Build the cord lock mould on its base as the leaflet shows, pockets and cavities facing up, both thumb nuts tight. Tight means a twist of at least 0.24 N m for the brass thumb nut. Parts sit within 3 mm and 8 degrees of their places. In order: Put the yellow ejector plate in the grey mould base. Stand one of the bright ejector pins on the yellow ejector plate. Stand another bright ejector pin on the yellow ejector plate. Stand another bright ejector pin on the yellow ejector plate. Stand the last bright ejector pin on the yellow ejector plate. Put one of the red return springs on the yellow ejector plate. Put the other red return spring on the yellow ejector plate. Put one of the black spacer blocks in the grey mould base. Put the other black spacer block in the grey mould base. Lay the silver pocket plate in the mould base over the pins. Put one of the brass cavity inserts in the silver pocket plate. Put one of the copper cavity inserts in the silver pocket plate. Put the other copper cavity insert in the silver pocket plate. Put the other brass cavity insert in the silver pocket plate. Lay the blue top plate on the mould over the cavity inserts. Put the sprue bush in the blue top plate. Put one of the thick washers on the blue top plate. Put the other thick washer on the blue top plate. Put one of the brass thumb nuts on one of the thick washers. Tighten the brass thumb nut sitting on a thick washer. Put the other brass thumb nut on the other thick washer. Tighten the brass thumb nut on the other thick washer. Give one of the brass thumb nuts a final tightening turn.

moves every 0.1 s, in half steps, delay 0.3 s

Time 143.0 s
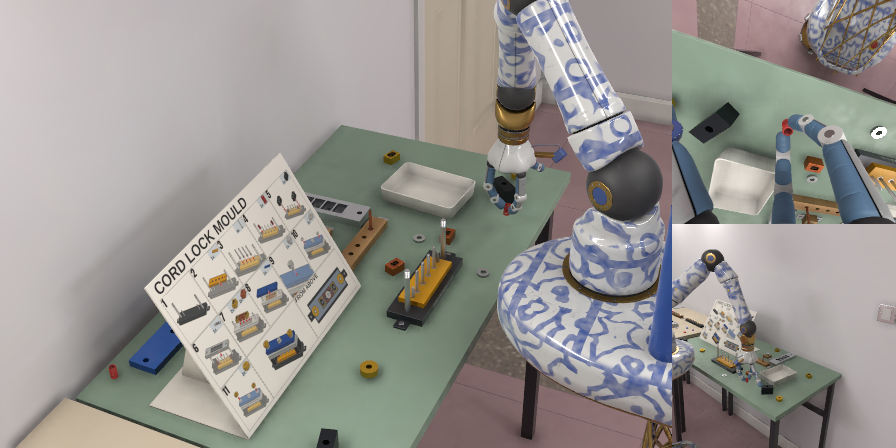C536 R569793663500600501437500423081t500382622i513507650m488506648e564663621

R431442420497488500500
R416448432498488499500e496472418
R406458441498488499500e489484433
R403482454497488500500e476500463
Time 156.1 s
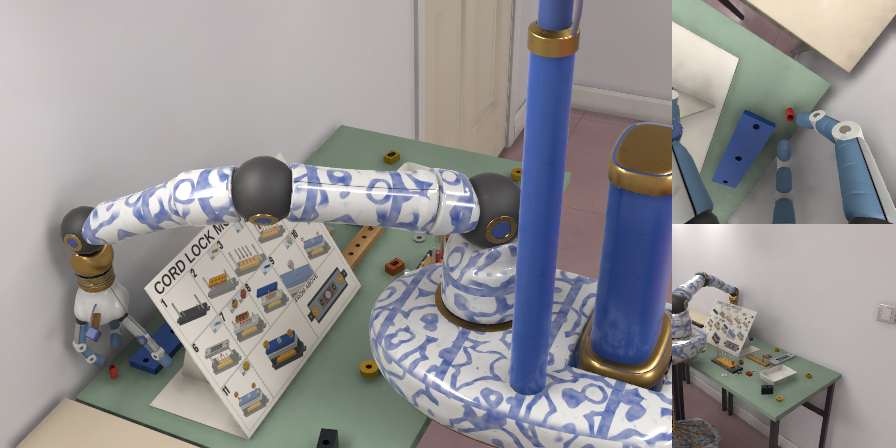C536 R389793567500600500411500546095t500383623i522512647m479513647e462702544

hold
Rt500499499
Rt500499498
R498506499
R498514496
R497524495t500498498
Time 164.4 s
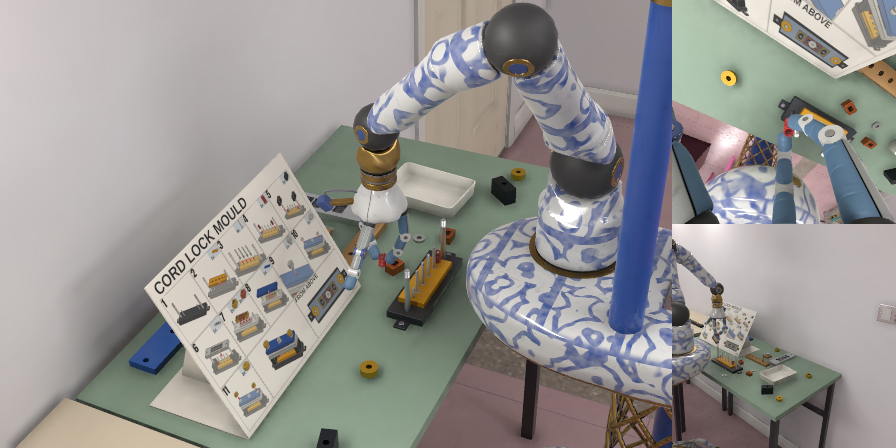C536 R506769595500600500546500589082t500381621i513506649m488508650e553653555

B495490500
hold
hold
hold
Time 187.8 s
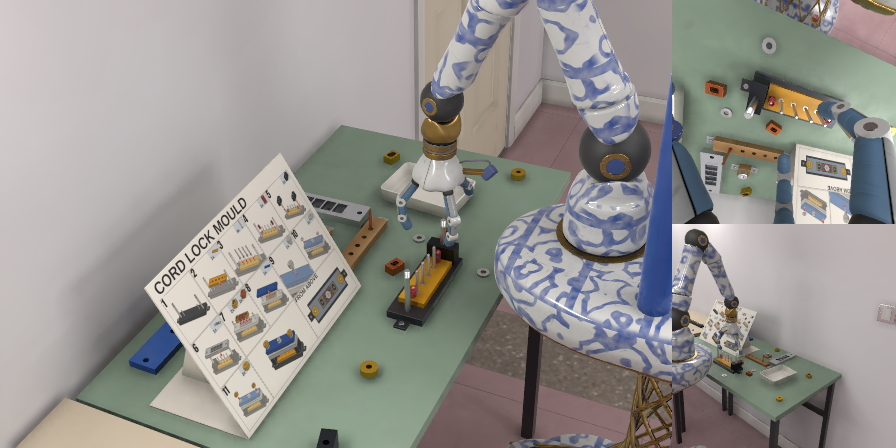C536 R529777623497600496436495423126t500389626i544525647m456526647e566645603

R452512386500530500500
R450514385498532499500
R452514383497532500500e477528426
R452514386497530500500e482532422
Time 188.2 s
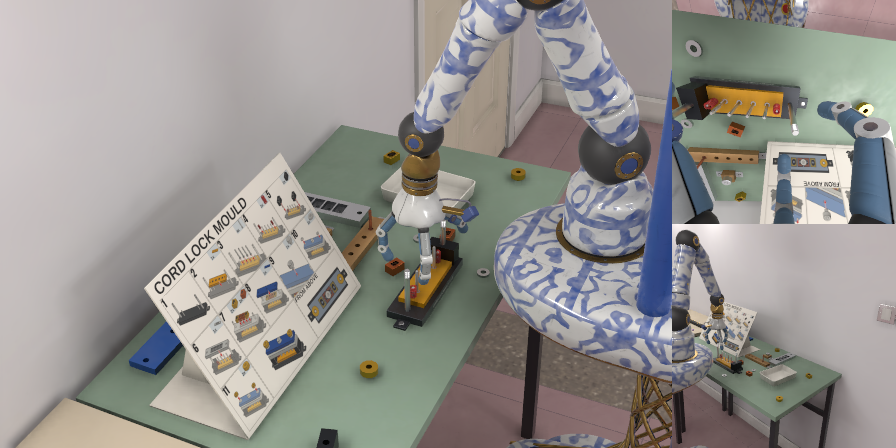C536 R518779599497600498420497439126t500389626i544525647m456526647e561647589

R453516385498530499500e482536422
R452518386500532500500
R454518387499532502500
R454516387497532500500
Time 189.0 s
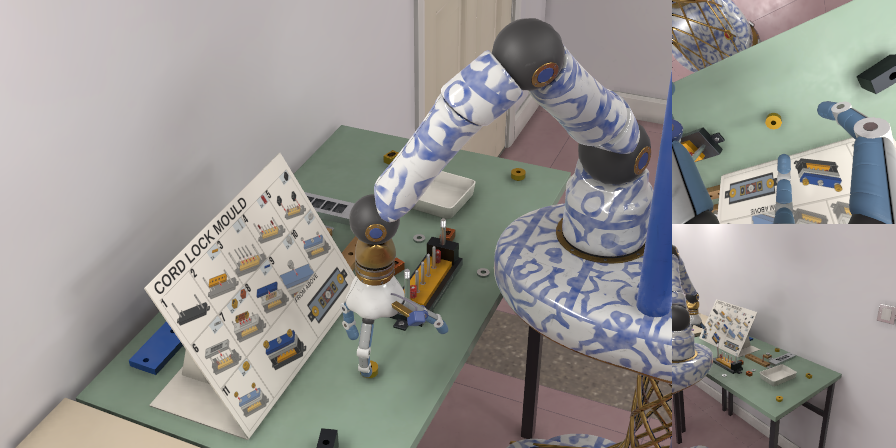C536 R498785551498600500402498482126t500389626i544525647m456526647e554662556

R462514412499526502500
R467510431499520502500
R479508453498512499500
R487506472498506499500
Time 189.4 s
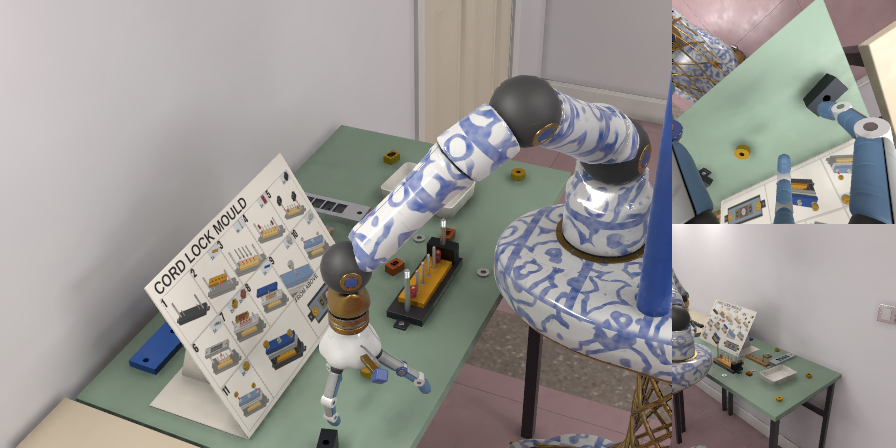C536 R488789527500600501400499507126t500389626i544525647m456526647e551676543

R493504489497504500500
R497500498
hold
hold
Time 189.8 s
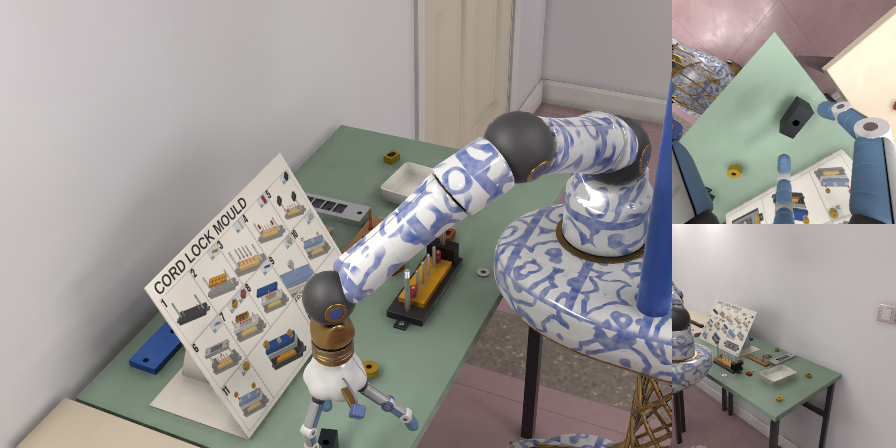C536 R483790516500600501401500517126t500389626i544525647m456526647e549685538

hold
R500508503
R502516504
R502526504500502500500
R500532503
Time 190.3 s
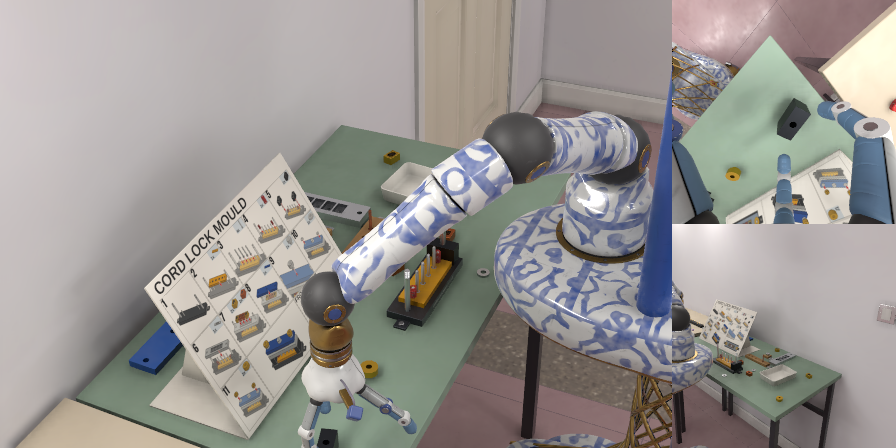C536 R483791516500600500402500518126t500389626i544525647m456526647e549685538

R500534503
R500530500
R502520501
R500510500
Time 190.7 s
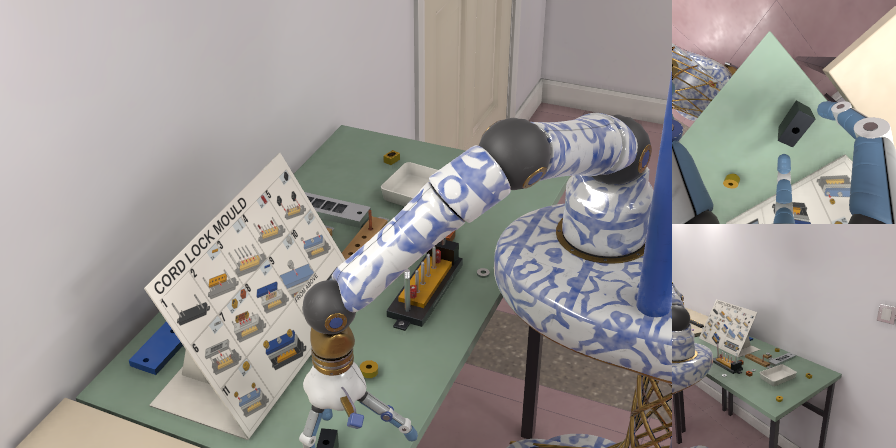C536 R483796516500600500402500519126t500389626i544525647m456526647e548688537

hold
hold
hold
hold
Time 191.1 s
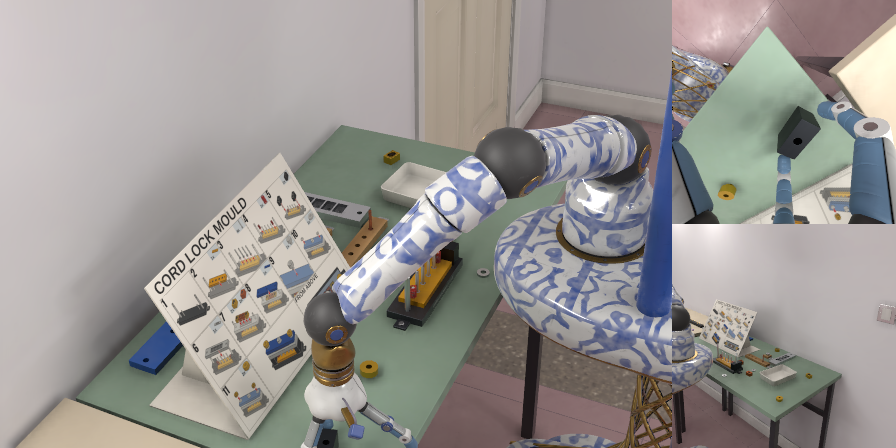C536 R483800516500600500402500519126t500389626i544525647m456526647e546690537

hold
Ri482490500m518490500
Ri490494504m510494504
Ri478487496m522487496
Ri477487492m523487493
Ri477487492m523488493
Ri474492491
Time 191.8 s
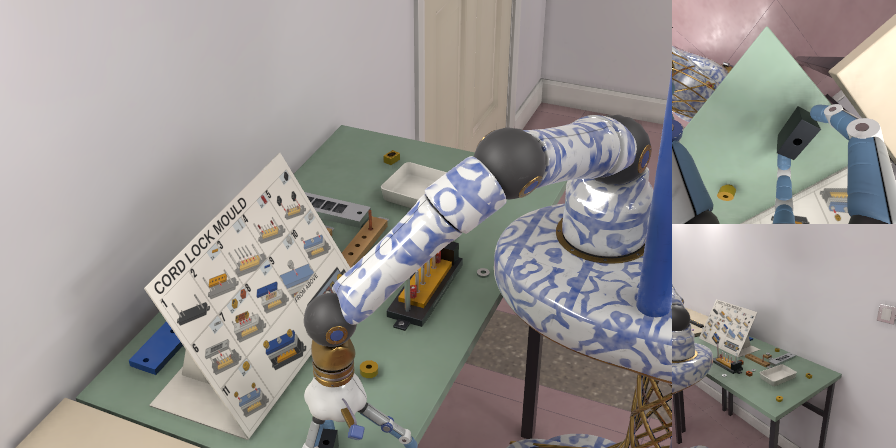C536 R483800516500600500402500519112t500389626i534519649m464520649e546690537

Ri471498491
Ri472500491
hold
Ri474498491m524496494
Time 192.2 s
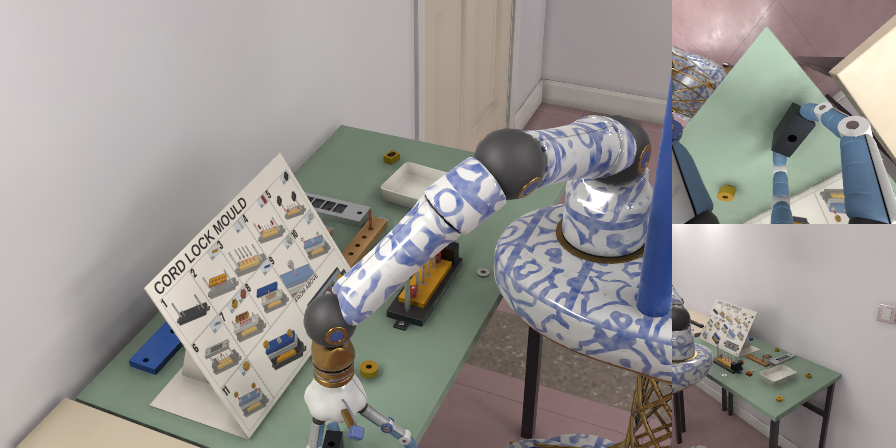C536 R483801516500600500402500519105t500389626i532510647m466512648e546690537

hold
hold
R500490503500504500500
R501478506500508500500
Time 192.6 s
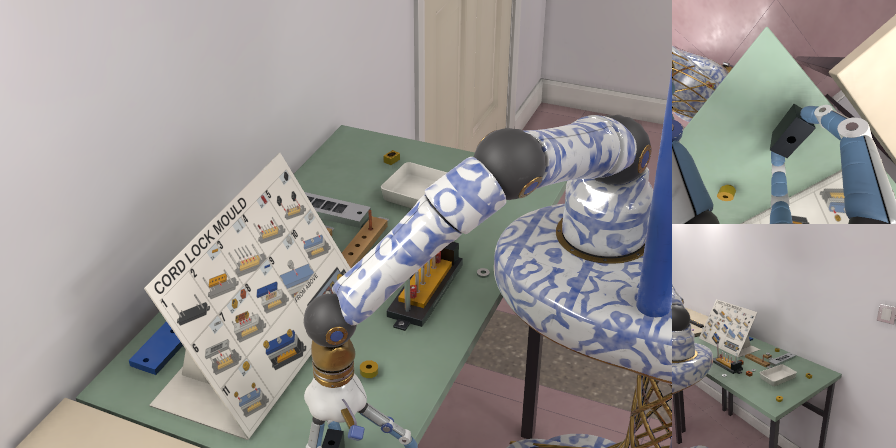C536 R483801516500600500402500519105t500389626i530513647m464511648e546690537

R506462515500516500500
R512452527500524500500
R517444549500536500500e528448509
R525446568500544500500
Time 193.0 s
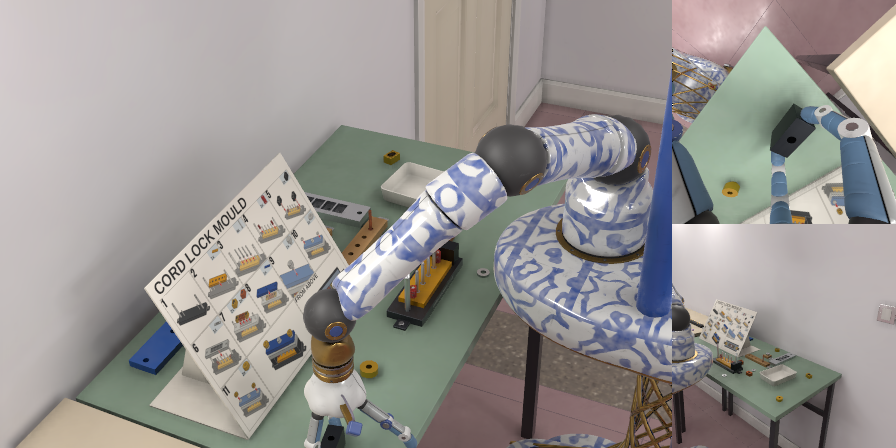C536 R483798517500600500403500523105t500389626i530513647m464511648e547689537

R530454579500548500500
R532462586501550498500
R532466589501552498500
R532470589501552498500
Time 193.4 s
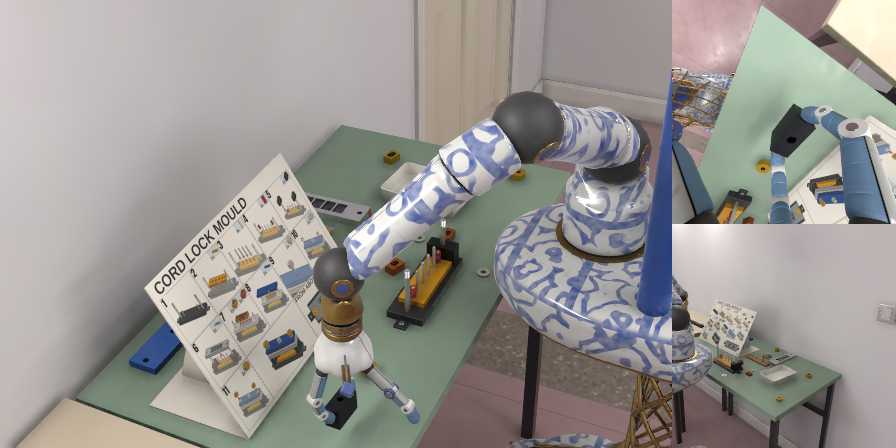C536 R488786531499600499415500553105t500389626i530513647m464511648e554675541

R534470590501552498500e524464521
R532472589503552500500
R532474586503552500500
R532474589501552498500
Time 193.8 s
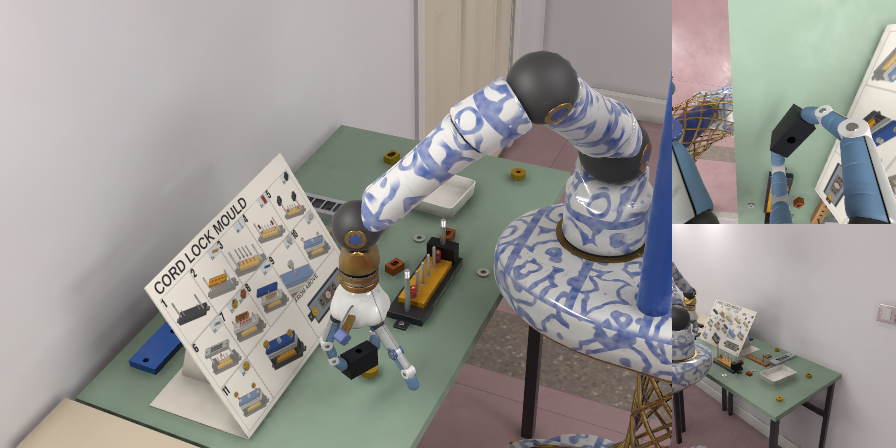C536 R495780550500600499441501581105t500389626i530514647m464511648e559665547

R532474589501552498500
R532476589501554498500
R531476587501556498500
R531476587503556500500e510486516
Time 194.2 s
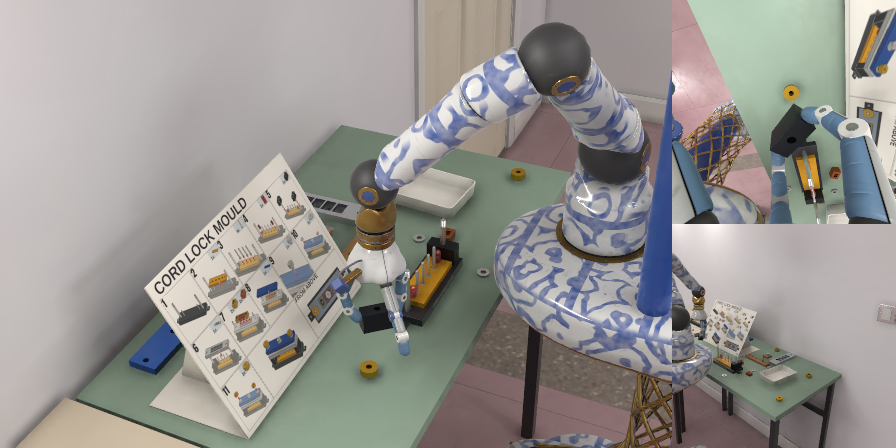C536 R502775566500600499472501596105t500389626i530514647m464511649e562660552

R530478585503554500500e510490513
R530478582501554498500e506490515
R526480571501546498500
R522484560503536500500
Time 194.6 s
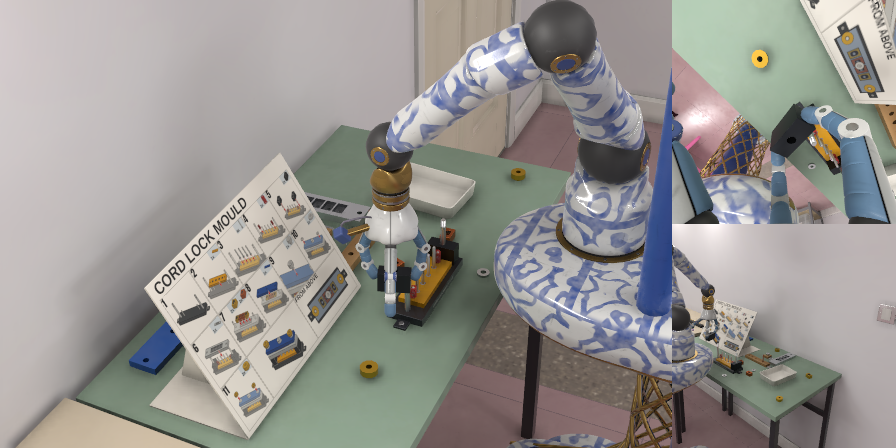C536 R509771585500600499513501599105t500389626i529514647m463511649e564655558

R515488540503524500500
R509492525501514498500
R503494512
hold
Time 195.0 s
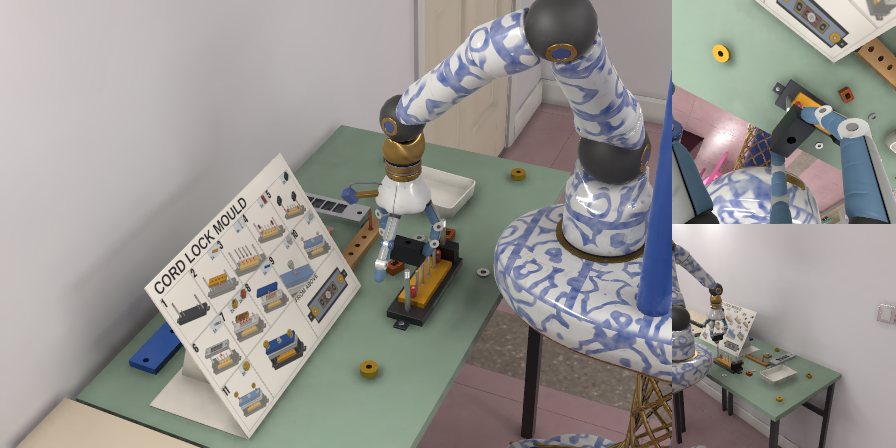C536 R514767599500600500543500590105t500389626i529514647m464511649e565652562

hold
hold
hold
R500498497
R497498495501498498500
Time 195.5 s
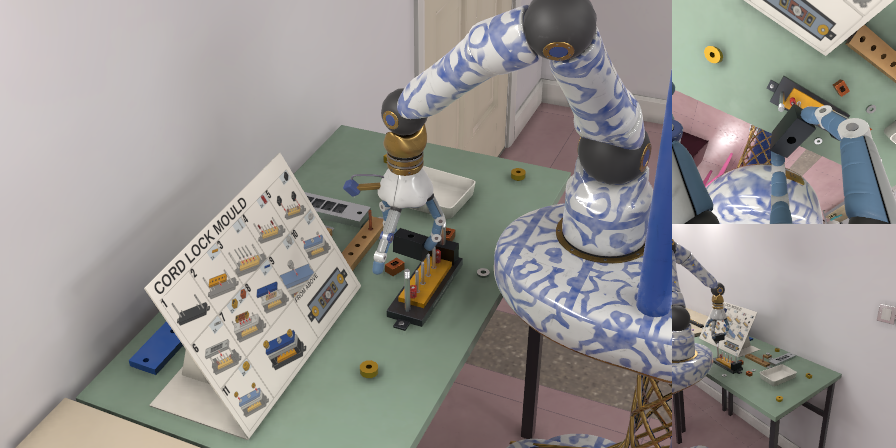C536 R515767601500600500547500589105t500389626i529514647m463511649e565652562

R495500493502494497500
R495504491502494497500
R494506488501494496500
R493508489501494496500
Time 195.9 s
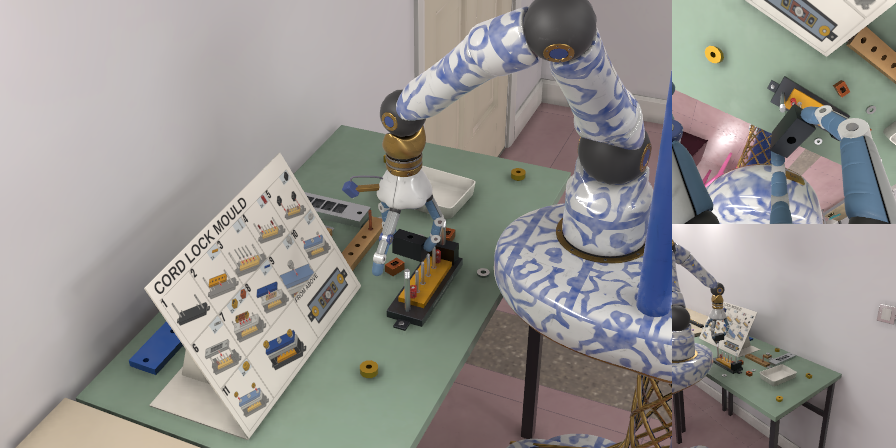C536 R514767600501600501545499589105t500389626i529514647m463511649e564653561

R493512492501494498500
R497516495
R500516497
R500514500
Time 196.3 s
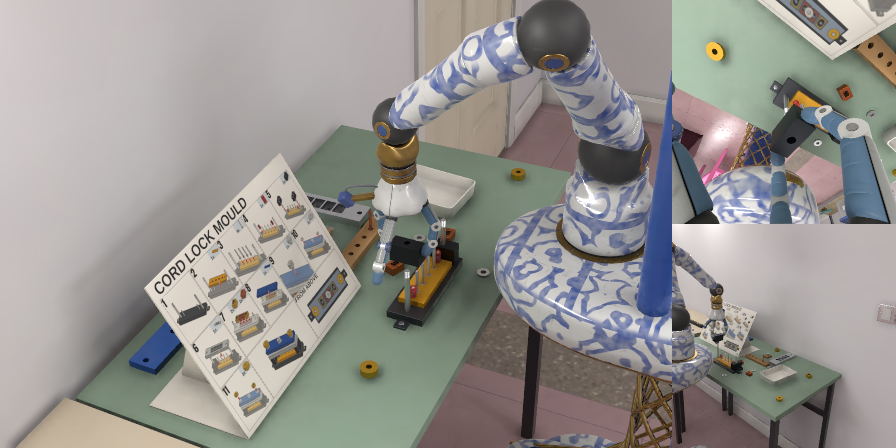C536 R513770598504600502541497591105t500389626i529514647m463511649e562655559

R500510500
R500506500
R500506500
R502506501
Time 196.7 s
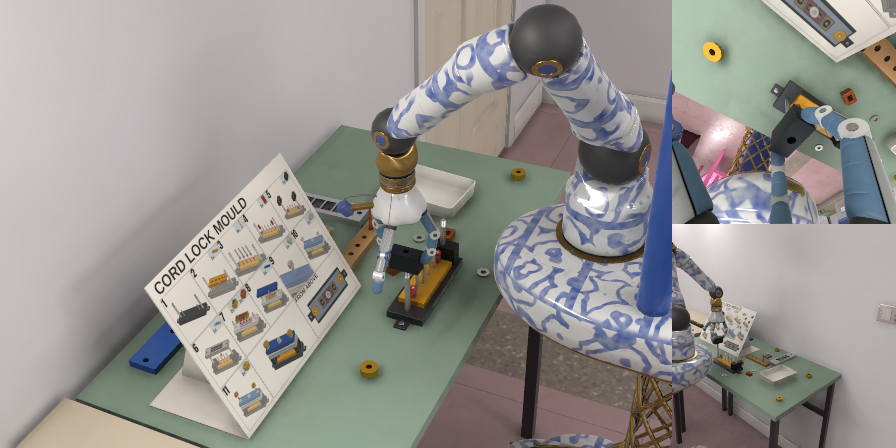C536 R513773597503600502540497591105t500389626i529514647m463511649e560657559

R502506501
R501506498
R501506498
hold
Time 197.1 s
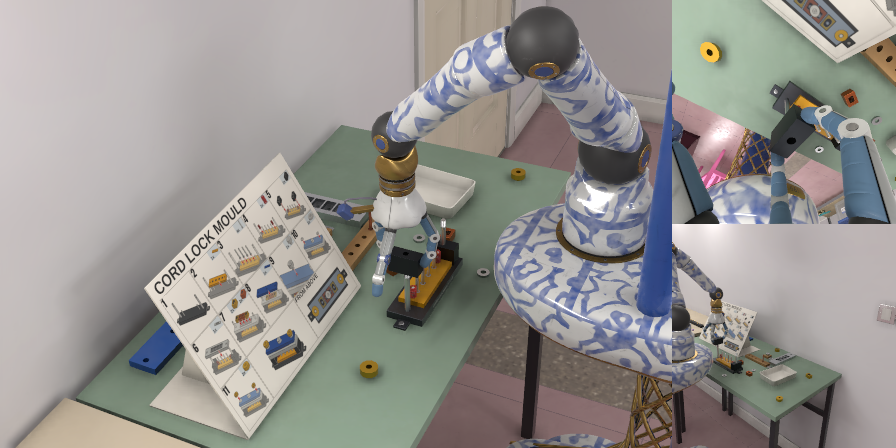C536 R513774598503600502540497591105t500389626i529513647m463511648e559657559

hold
hold
R500504500
R499512502
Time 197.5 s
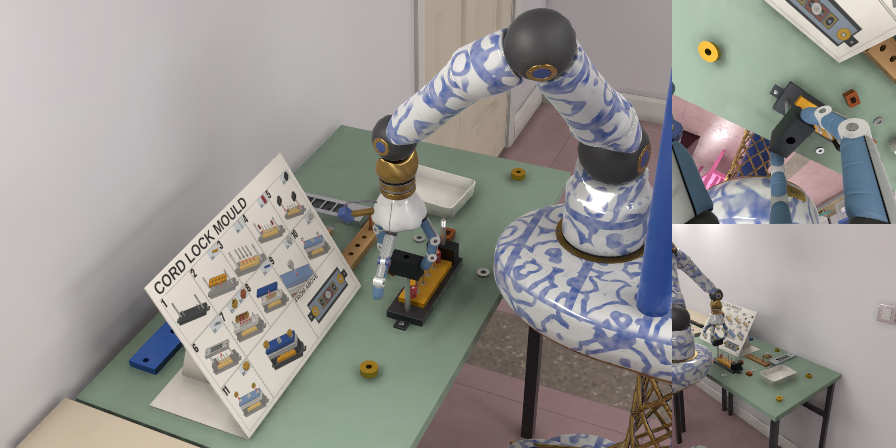C536 R513775597503600502540497591105t500389626i529513647m463511648e558658559

R500514500
R500510500
R500506500
R500506500
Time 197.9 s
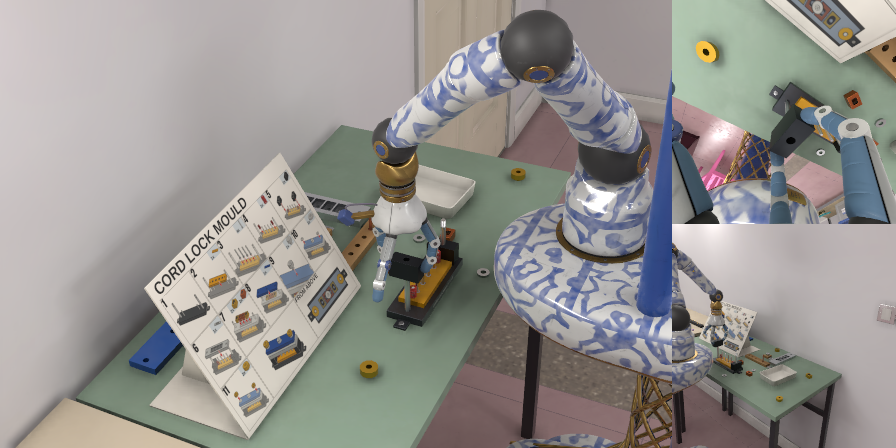C536 R513777597503600502540497591105t500389626i529513647m463511648e557658559

R500506500
hold
hold
R496500502
R493496505
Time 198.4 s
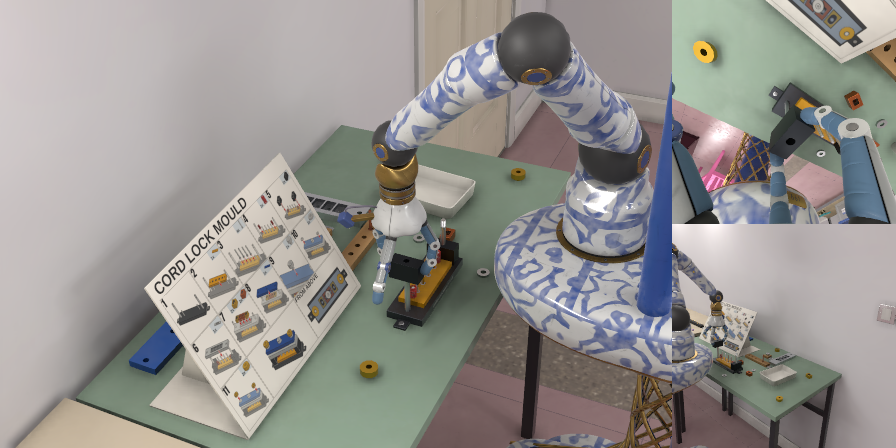C536 R513778598504600502540497591105t500389626i529513647m463510648e556659559

R492498504
R496500502
R502500497
R511500493500498500500
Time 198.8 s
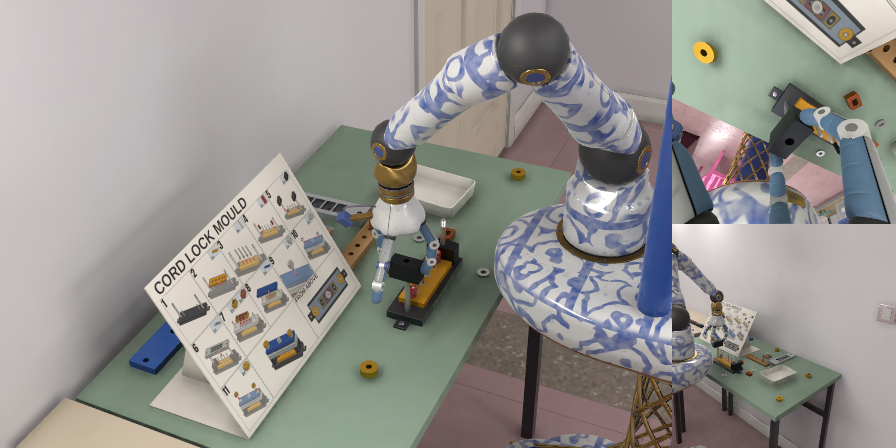C536 R512778598504600502540497591105t500389626i526513647m461510648e556659559

R511500493
R504500495
R494500501
R489500504
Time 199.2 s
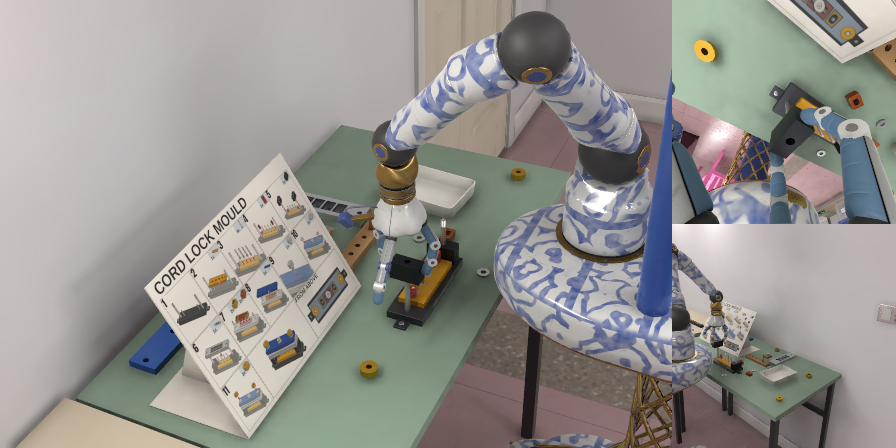C536 R513778597504600502540497592105t500389626i529514647m463511649e557659559

R493498505
R502498501
hold
R502498501
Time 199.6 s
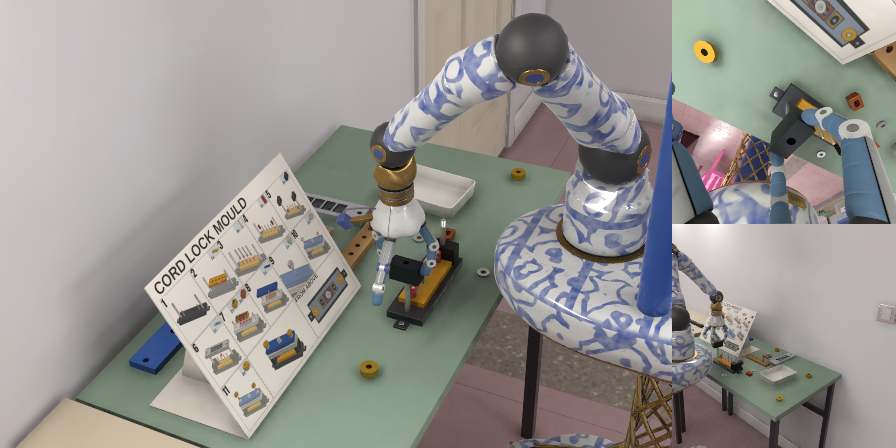C536 R512778597504600502540497592106t500389626i528515647m462511649e556659559

hold
hold
R500498500
hold
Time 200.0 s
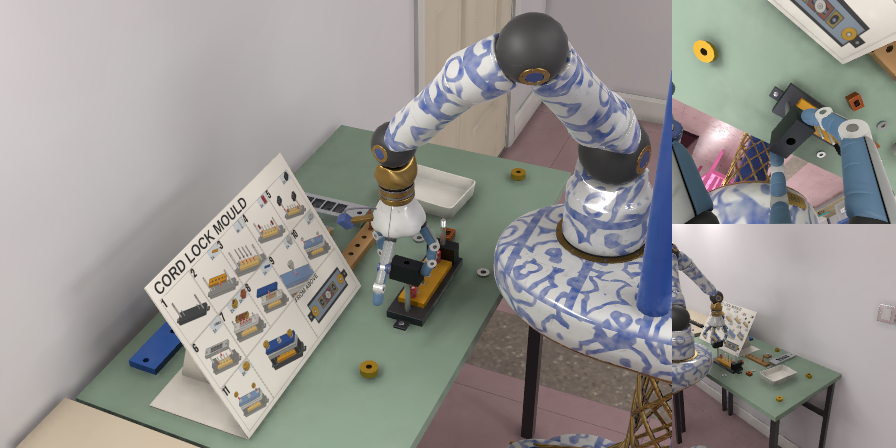C536 R513779597504600502540497592106t500389626i528515647m462511649e556659559

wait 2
R500510500
R500522500
R500532500e477520494
R502538501e472524493
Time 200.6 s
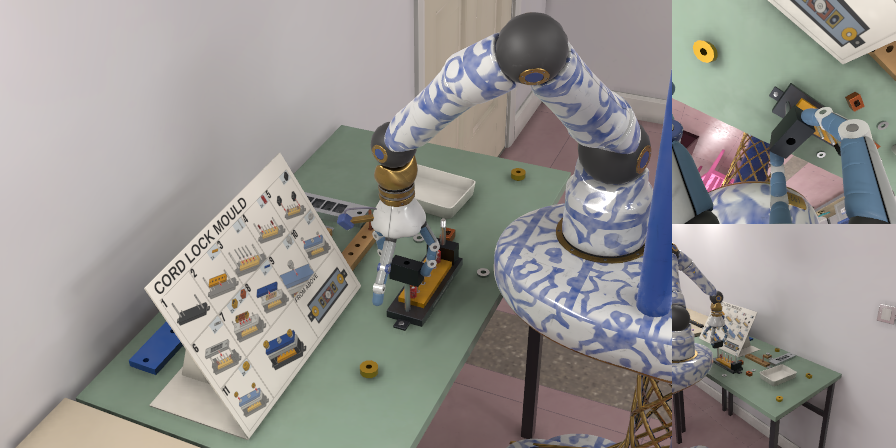C536 R513779597504600502540497592106t500389626i528515647m462511649e555660559

R500542500
R500540500
R500536500
R500532500
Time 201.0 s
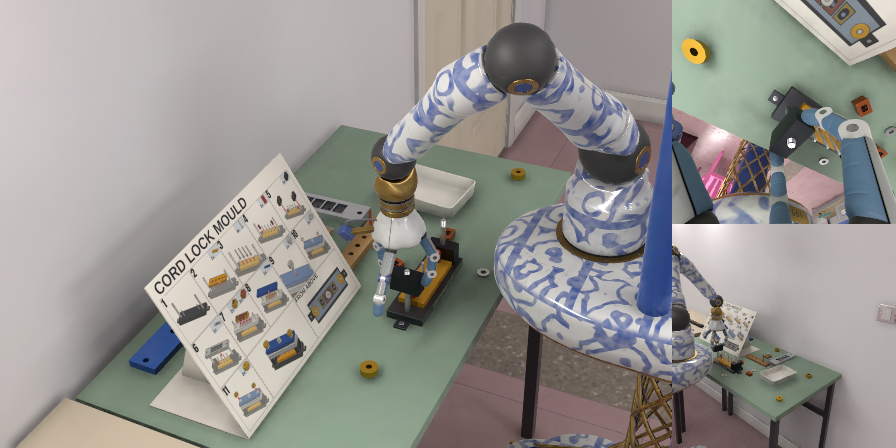C536 R513786597504600502540497592106t500389626i528515647m462511649e551663558

R500524500
R500512500
R500506500
R500504500
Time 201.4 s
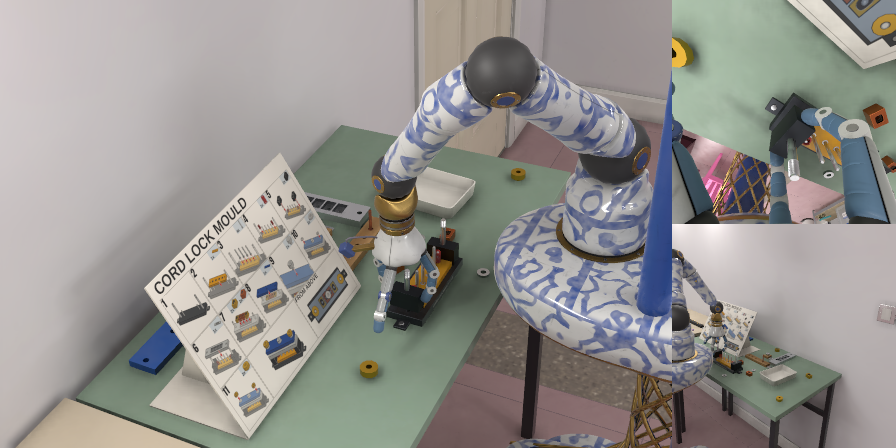C536 R513794597504600502540497592106t500389626i528515647m462511649e545668559

hold
hold
Ri518511500m485509500
Ri519511500m479512499
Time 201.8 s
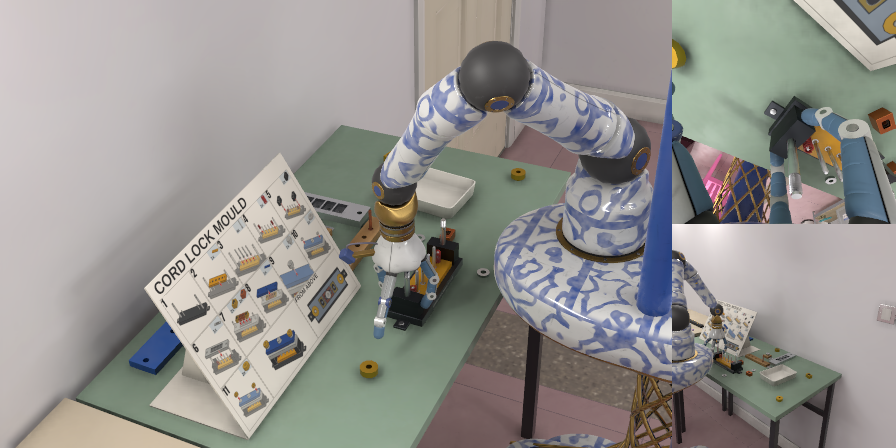C536 R513797597504600502540497592106t500389626i528515647m462511649e543669559

Ri521512500m478513499
R502502501i515508498m490509498
Ri503502499m506504499
Ri497499500m512501499
Ri495498500m511500499
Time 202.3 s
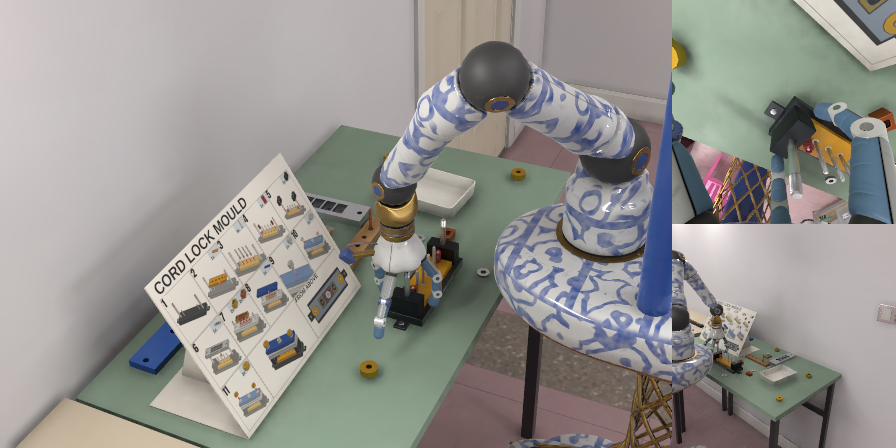C536 R512797597504600502540497592134t500389626i546526647m443522648e543669559

Ri496498500
Rm503501500
hold
hold
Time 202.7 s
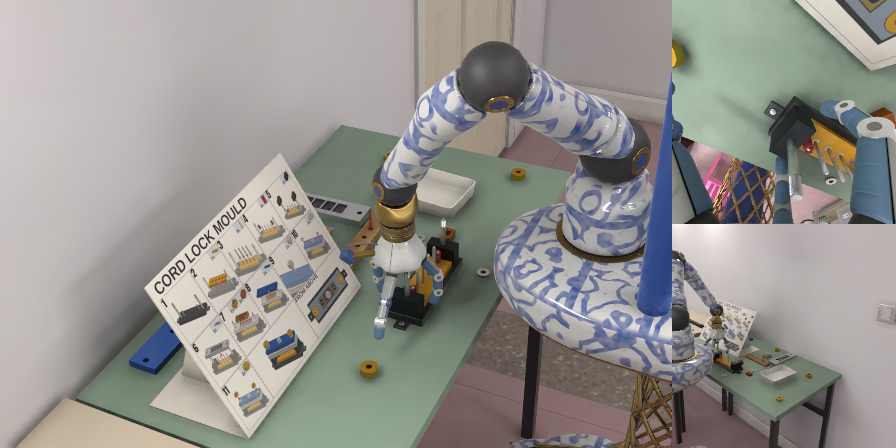C536 R513797597504600502540497592128t500389626i546526647m454524647e543669559

R500488500t500534520i503502500m497502499
R500474500t500541520
R500450500t500535515
R501430506t500518504m499501500
R503422535500502500500t500510501
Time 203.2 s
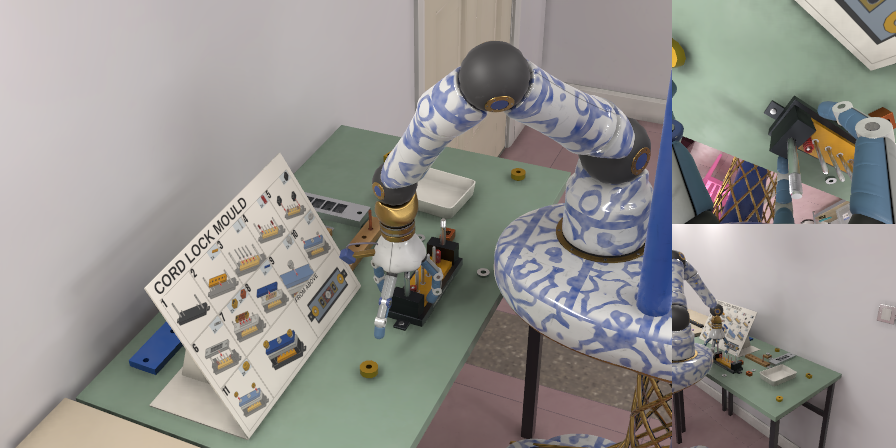C536 R513795597504600502540497592117t500405638i545526646m455526647e545667559

R503428571t500511500e521470529
R498458603500502500500t500514500
R493488622i487493499m513492499
R489508634500502500500t500502500i500500501m500500501
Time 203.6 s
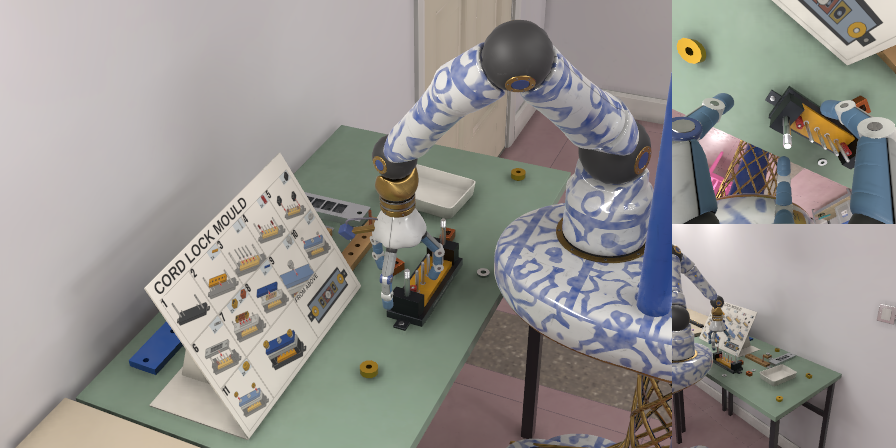C536 R513781602503600501540497591101t500434647i547527646m453527646e552659563

R482516633t500501500i498499500m502499500
R473520629502502501500t500501500i506503500m494504500
R465522625e437552577
R457524624500502503500i503502500e440560580
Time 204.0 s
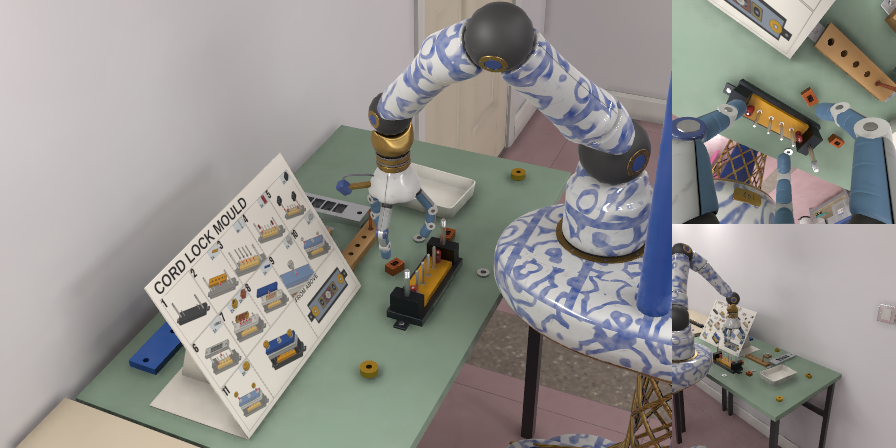C536 R511779628503600501541498591087t500444647i542525647m458524647e540663578

R450524619500502503500
R443526615
R436526610502502504500
R430524603
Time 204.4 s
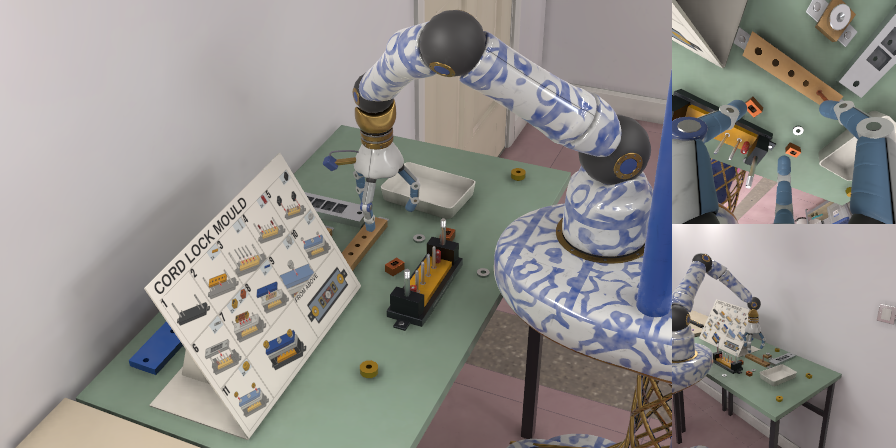C536 R505783652503600500543498590092t500445647i546527646m454527646e530672591

R425524596502502504500
R428522578500502503500
R438516560499502504500
R456510537
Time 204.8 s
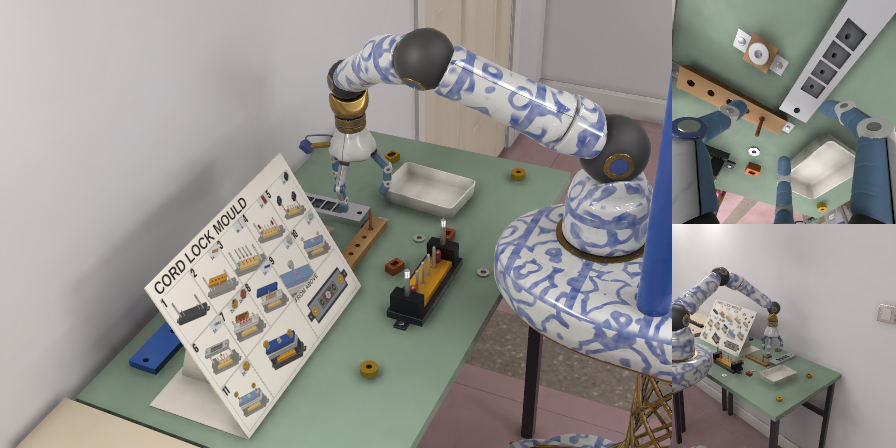C536 R492788676503600500544499590092t500445647i547527647m453527646e522687610

R473506522
R485502509502500504500
hold
hold
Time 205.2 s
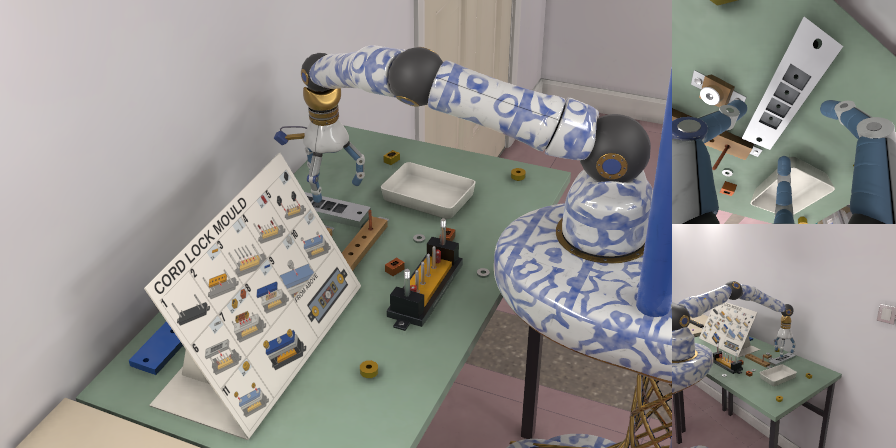C536 R480792690502600499545500589092t500445647i547527647m453527646e521702626

hold
hold
R497508498
R495520496
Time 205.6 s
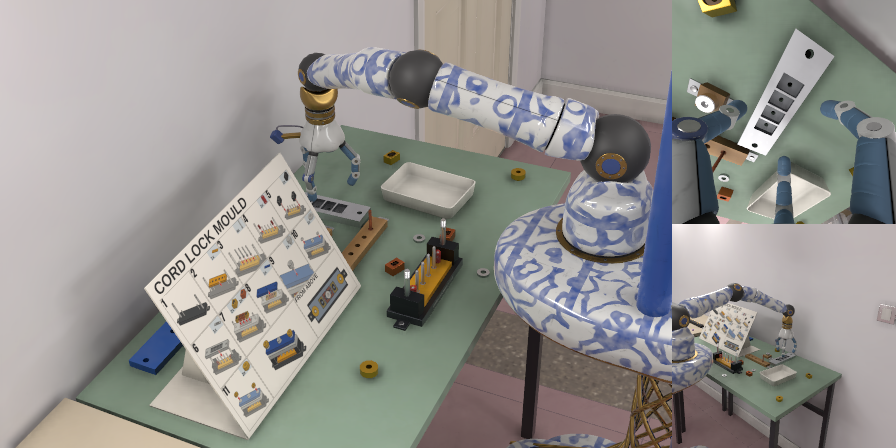C536 R478793691500600500545500589092t500445647i547527647m453527646e521703627

R497534495e492526494
R498540496e493528499
R497540498
R498536499
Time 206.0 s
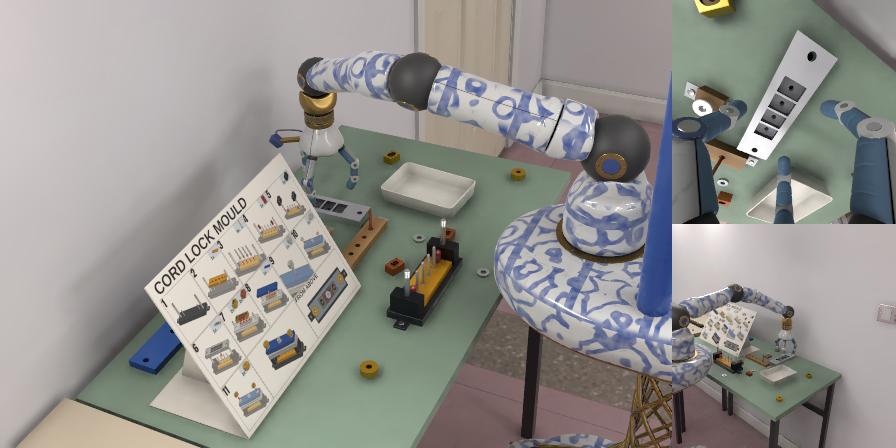C536 R477795690500600500545500589092t500445647i547527647m453527646e521705627

R500526500
R500514500
R500506500
hold
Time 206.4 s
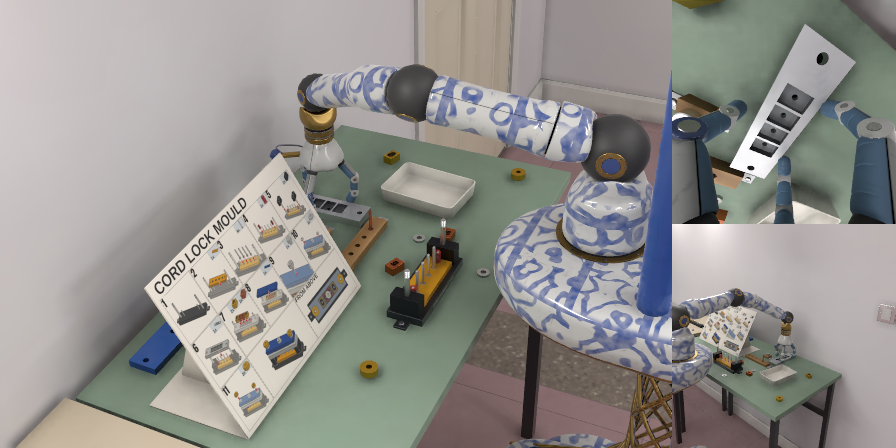C536 R477804690500600500545500589093t500445647i547528647m453528646e520710627

Rm499499501
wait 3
Rt500511500i492495500m499500500
Rt500519501i486492500m501499500
Rt500519501i485490499m516491499
Rt500517500i485489498
